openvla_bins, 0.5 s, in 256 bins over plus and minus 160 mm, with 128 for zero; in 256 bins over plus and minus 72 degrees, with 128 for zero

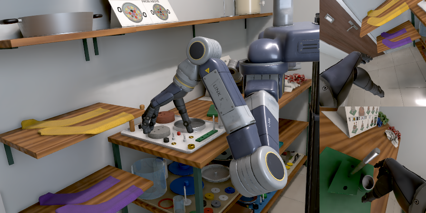R 469 -51 1776, 10 96 27, 52 -28 81, 69, tips 15 -10 124, 15 104 124, 6 44 74, -10 40 66, -21 39 60. L 27 60 821, 10 96 27, 93 1 -37, 96, tips 15 12 123, 21 -106 124, 4 -106 125, -13 -107 122, -28 -104 102. Base. Camera 567, -9 -96 -27

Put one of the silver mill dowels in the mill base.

79 120 73 129 117 129 82 129 143 115 129 108 115 128 128 128 128 128 128 128 128 128 128 128 128 128 128 128 255 128 128 128 128 128 128 128 128 128 128 128 128 128 128 128 128 128 128
